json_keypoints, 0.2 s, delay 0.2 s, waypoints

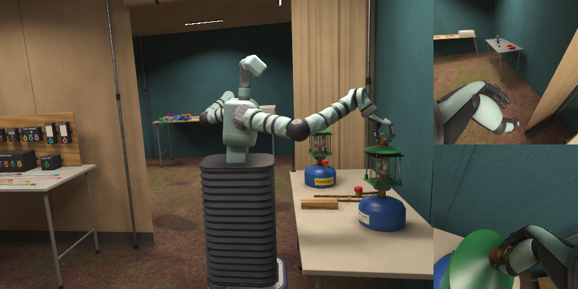R 621 -374 359, 0 0 -100, 88 -48 -1, 19, tips 12 22 105, 18 54 105, 3 53 105. L -2 621 388, 65 -19 -74, -7 -98 19, 30, tips 13 -18 104, 18 -61 105, 3 -60 105. Base. Camera 199 -1804 638, -18 97 -18, 98 17 -7
{"right": {"points": [621.8, -374.1, 479.4, 604.3, -364.5, 359.5, 638.3, -382.9, 359.3], "thumb": [11.8, 22.5, 104.7], "index": [18.3, 54.1, 105.3], "middle": [3.3, 53.3, 105.2]}, "left": {"points": [-79.9, 644.4, 476.3, -4.4, 596.7, 392.4, -0.6, 645.7, 382.9], "thumb": [12.8, -17.9, 104.3], "index": [17.8, -60.7, 105.2], "middle": [3.4, -60.5, 105.4]}, "base": [0.0, 0.0, 0.000]}

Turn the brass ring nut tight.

{"right": {"points": [621.8, -374.4, 479.9, 614.4, -364.1, 360.0, 628.2, -383.6, 359.8], "thumb": [14.1, 35.8, 101.3], "index": [17.5, 46.6, 103.6], "middle": [3.5, 50.1, 104.1]}, "left": {"points": [-80.0, 644.7, 476.2, -4.4, 596.6, 392.6, -0.7, 645.7, 382.8], "thumb": [12.9, -17.7, 104.3], "index": [17.7, -60.2, 105.2], "middle": [3.5, -61.0, 105.4]}, "base": [0.0, -0.3, 0.000]}
